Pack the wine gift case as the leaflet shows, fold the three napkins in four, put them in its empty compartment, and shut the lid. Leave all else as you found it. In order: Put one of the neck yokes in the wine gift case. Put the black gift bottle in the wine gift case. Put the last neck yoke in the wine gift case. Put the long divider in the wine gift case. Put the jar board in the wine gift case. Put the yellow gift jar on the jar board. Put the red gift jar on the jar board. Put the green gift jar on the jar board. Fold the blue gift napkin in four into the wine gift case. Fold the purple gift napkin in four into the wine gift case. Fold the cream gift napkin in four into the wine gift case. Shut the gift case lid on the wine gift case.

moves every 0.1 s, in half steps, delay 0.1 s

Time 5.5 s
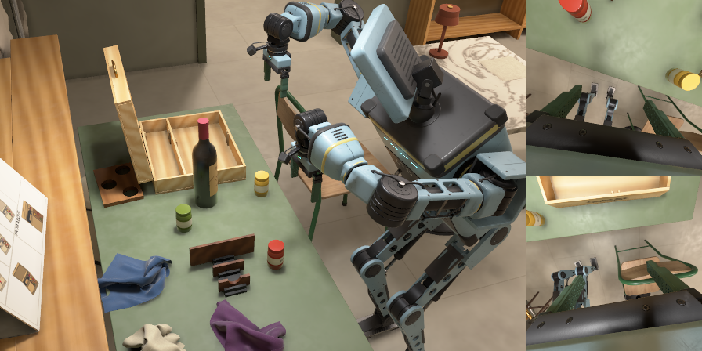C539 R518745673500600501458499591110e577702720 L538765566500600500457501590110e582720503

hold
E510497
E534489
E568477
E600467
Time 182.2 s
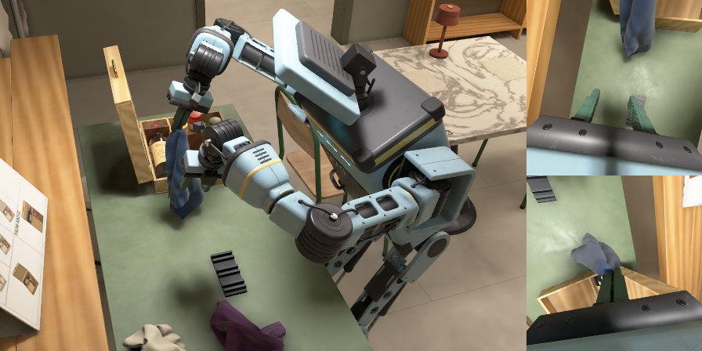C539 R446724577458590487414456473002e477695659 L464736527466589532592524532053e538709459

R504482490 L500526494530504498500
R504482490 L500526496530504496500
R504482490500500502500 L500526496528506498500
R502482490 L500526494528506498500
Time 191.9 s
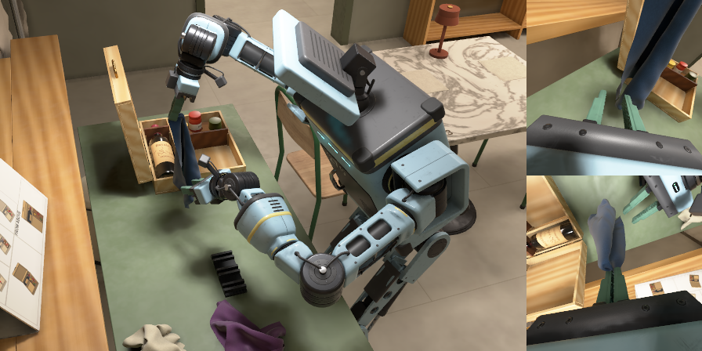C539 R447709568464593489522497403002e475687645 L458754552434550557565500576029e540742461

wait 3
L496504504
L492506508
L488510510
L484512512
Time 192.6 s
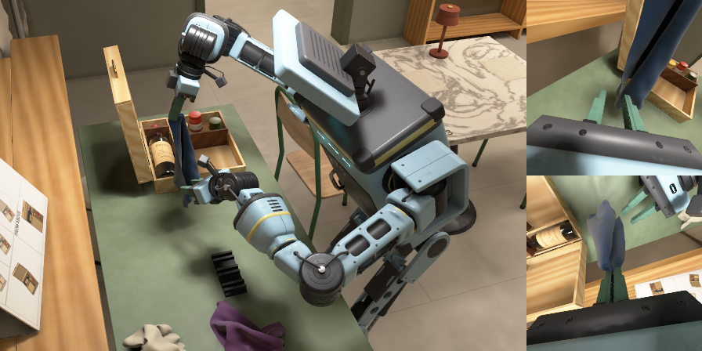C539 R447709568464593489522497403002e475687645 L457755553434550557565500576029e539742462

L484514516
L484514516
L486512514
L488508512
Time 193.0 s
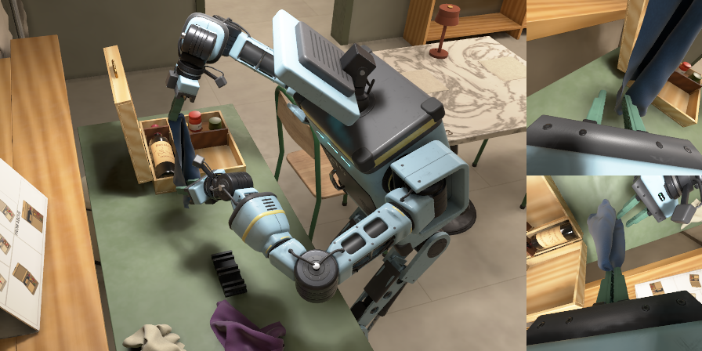C539 R447709568464593489522497403002e475687645 L453758557435550557565500576029e536744466

L490506508
L492506506500500500487
L498504506
L504500506500500500471
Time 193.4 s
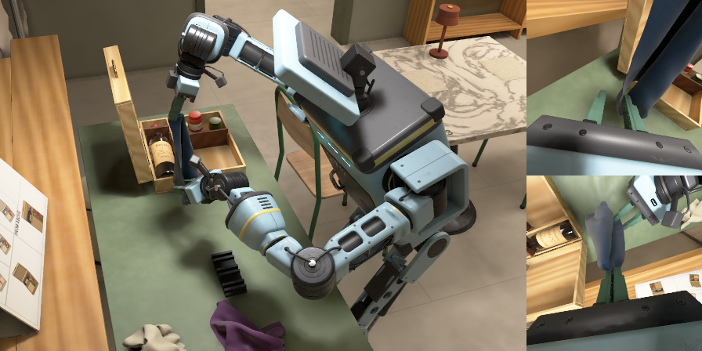C539 R447709568464593489522497403002e475687645 L451759558435550557565500576022e535744468

L506500506
L504500504
L502500504
L502500502
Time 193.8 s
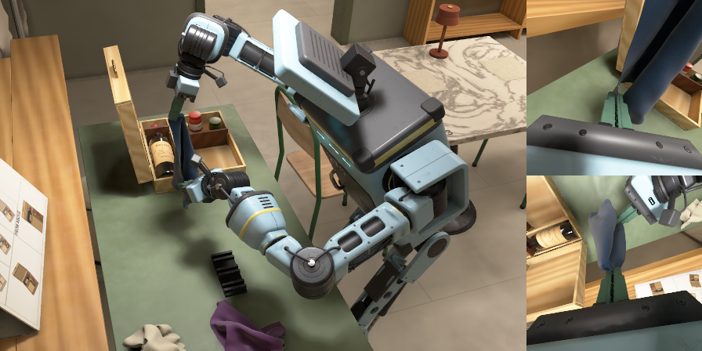C539 R447709568464593489522497403002e475687645 L452759559435550557565500576002e535745468

hold
hold
hold
hold
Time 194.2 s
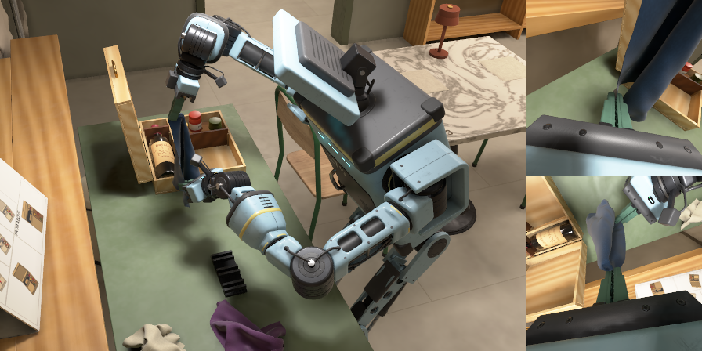C539 R447709568464593489522497403002e475687645 L452759560435550557565500576002e535745468

hold
hold
hold
hold
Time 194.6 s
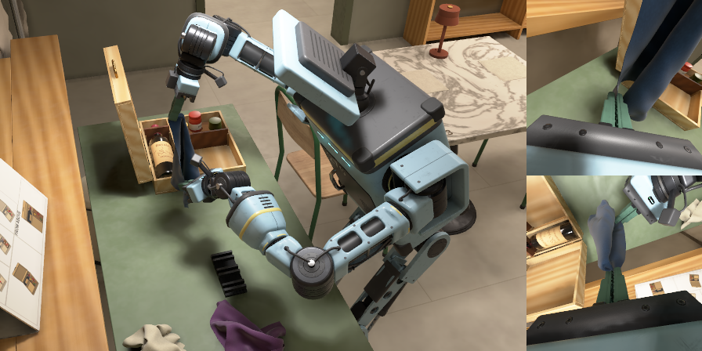C539 R447709568464593489522497403002e475687645 L452759560435550557565500576002e535745468

hold
hold
hold
hold
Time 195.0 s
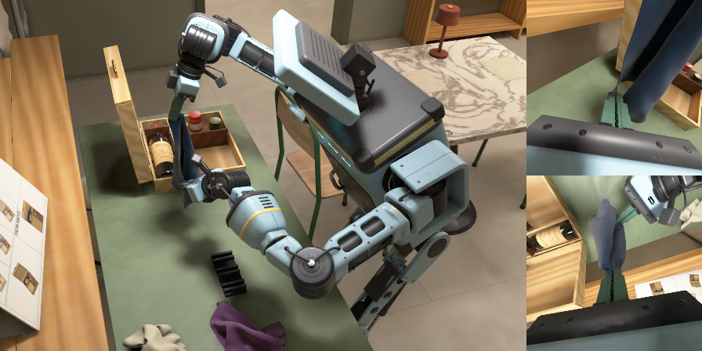C539 R447709568464593489522497403002e475687645 L452759560435550557565500576002e535745468

hold
hold
hold
hold
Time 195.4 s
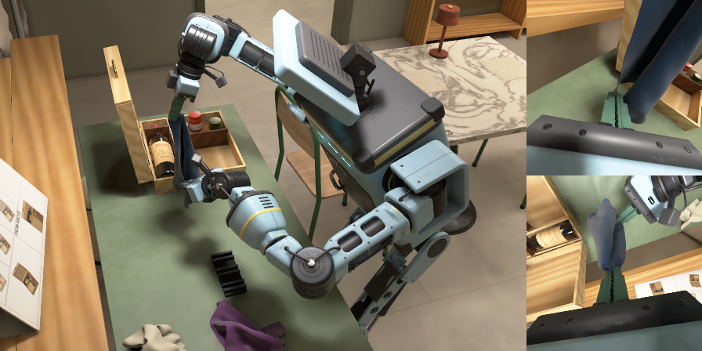C539 R447709568464593489522497403002e475687645 L452759560435550557565500576002e535745468

hold
hold
hold
hold
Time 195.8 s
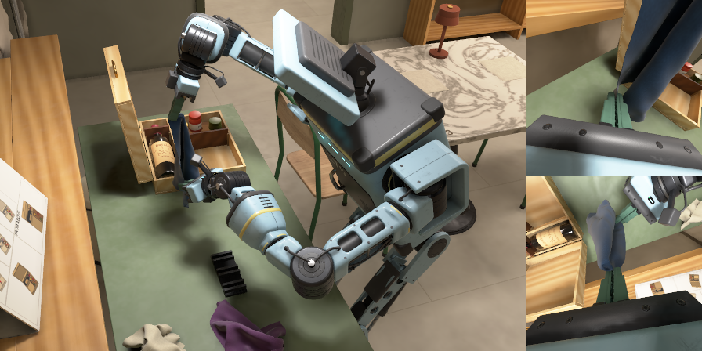C539 R447709568464593489522497403002e475687645 L452759560435550557565500576002e535745468

hold
hold
R500502502502496500500 L502496490496502500500
R498504504504490502500 L504492480492506498500
R498506508506484502500 L506490470488512498500
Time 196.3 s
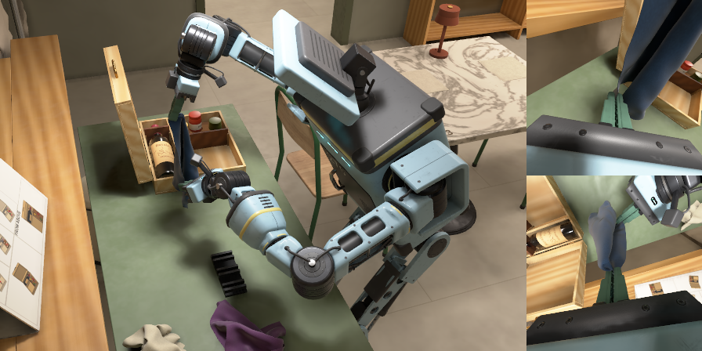C539 R447709569464593489526498403002e475687646 L453758557436552557567502574002e536743467

R498510512508480502500e504502514 L508486464484514498500e504454474
R498512514508478504500 L508482462484516496500
R498510514508478504500 L508482466482516496500
R496512514508478502500 L508482468482516496500
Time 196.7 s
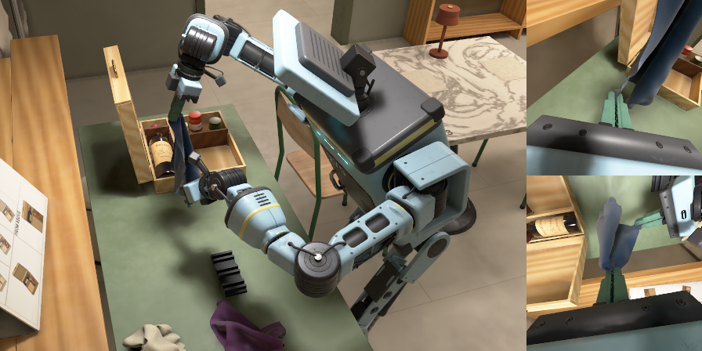C539 R446712572464593489541505409002e476688649 L454755550444560556575509566002e537733462

R496514514508478502500 L508480472484516496500
R496514514508478502500 L508478474482514496500
R496516516508478502500 L508476476480512498500
R496518518508478504500 L508472476478510498500
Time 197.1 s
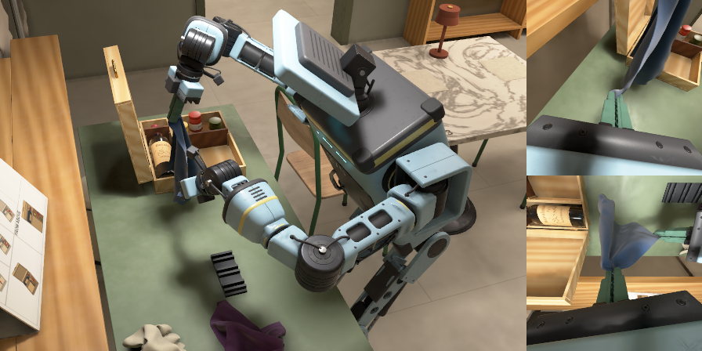C539 R445715575465593489555511418002e476691652 L456750544451569553582515555002e537726460

R496518518508480504500 L508472478476510498500
R496518520508478502500 L506470480476510498500
R496520520508478502500 L506468480478510498500
R498522518508478504500 L506468484478510498500
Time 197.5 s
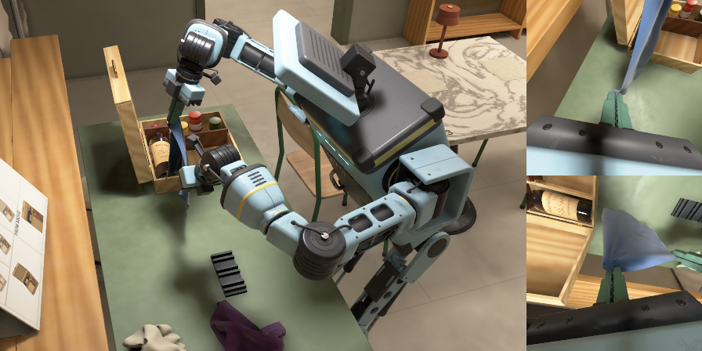C539 R444719579464593489568517429002e476695657 L458744539456578544586523546002e536717461

R498520514508480504500e506506518 L504470488478508498500e492452516
R498518514508482502500 L502472492478506500500
R498516512506484502500 L502474494480504500500
R498516510504488502500 L500476496480502500500
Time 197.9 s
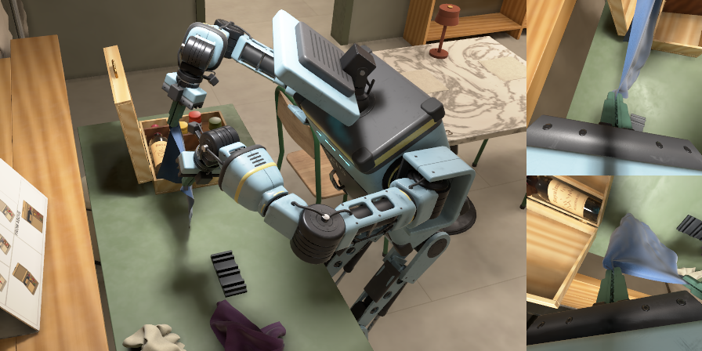C539 R444724582464593489577522440002e477696660 L458737537458585533588529537002e534708465

R498516510504488502500 L500476496480502500500
R498516510506488500500 L500476496482502500500
R498516510506490500500 L500478496482502502500
R498514508506490502500 L500480498484500502500
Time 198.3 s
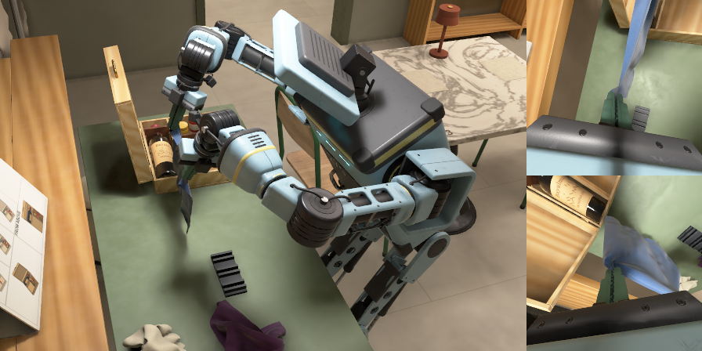C539 R444727583465593488582525448003e477698662 L458732537458588521589534531002e532701470

R498512506504492502500 L500484498486500500500
R500508506504494500500 L500488498490500500500
R500506506504496500500 L500492498494500502500
L500494496496500502500
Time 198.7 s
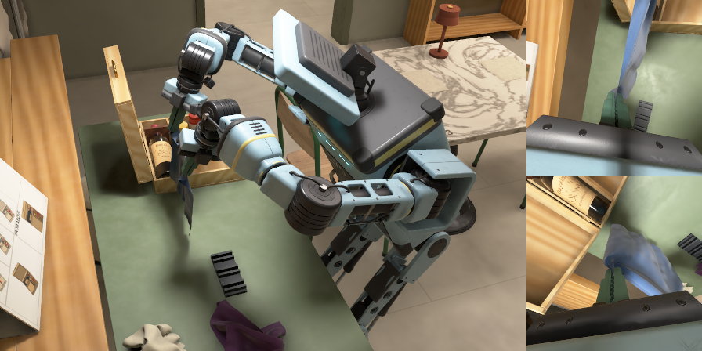C539 R444729584465593488585526454003e478699663 L458729537458589515589537528002e532698473

R498502502 L500498496498500500500
hold
L500500496
hold
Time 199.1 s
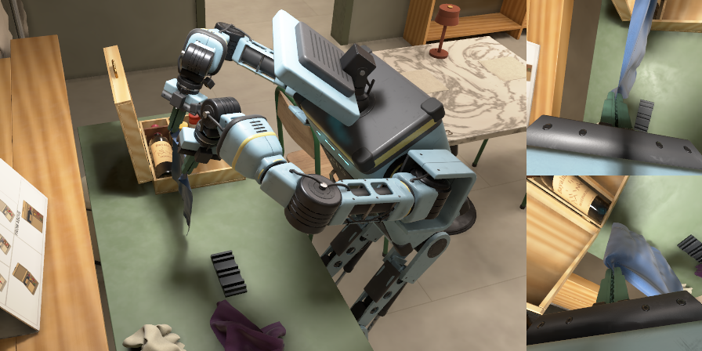C539 R444729584465593488585526454003e477700663 L458729537458590514589537527002e532698473

hold
hold
hold
hold
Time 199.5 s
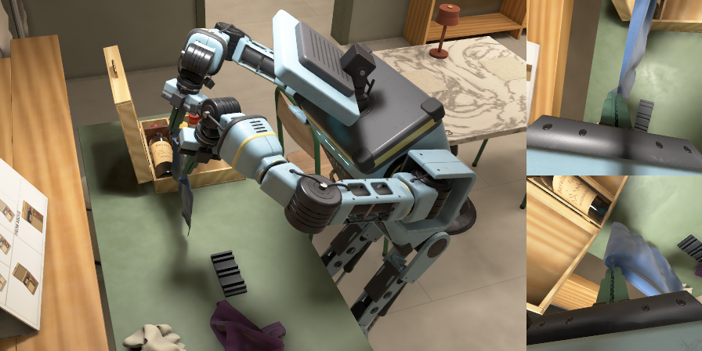C539 R444729584465593488585526454003e477700663 L458729537458590514589537527002e532698473

hold
hold
hold
hold
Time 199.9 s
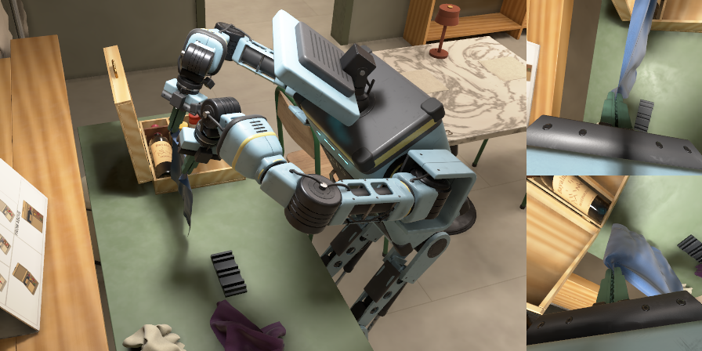C539 R444729584465593488585526454003e477700663 L458729537458590514589537527002e532698473

hold
hold
hold
hold
R512506504 L514506496
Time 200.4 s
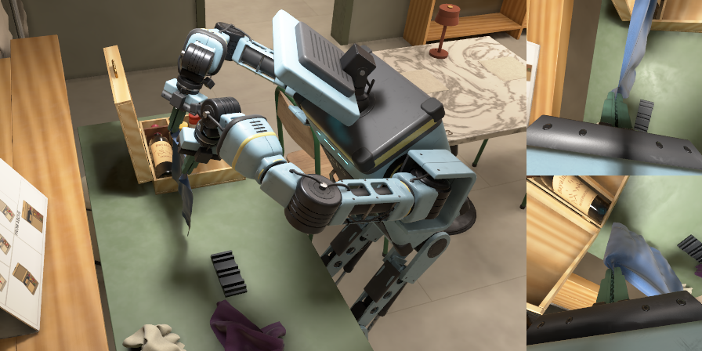C539 R444729584465593488585526454003e477700663 L458729537458590514589537527002e532698473

R526514502 L528512496
R540520502502500498500 L542518494502498498500
R548524502 L548524494502500496500
R546528502502502496500 L546528494500500496500e514506474
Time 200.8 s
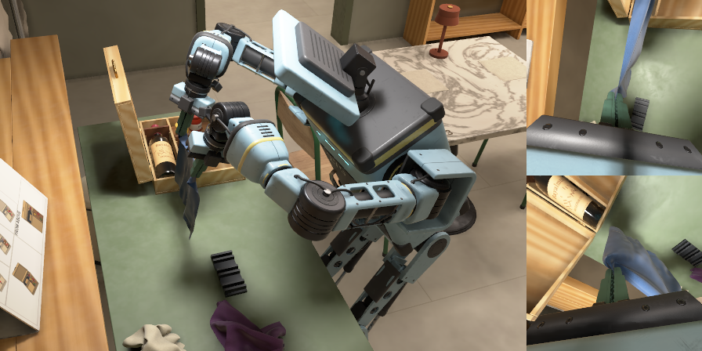C539 R452733583465593488585526454003e478701664 L466733537459590515589536528002e534699468

R538530502 L538528496500500496500e514506476
R526530504504502496500 L526528498502500496500e508510484
R516530506e500506504 L516530498
R508528506502500496500e502504506 L510528498502498496500
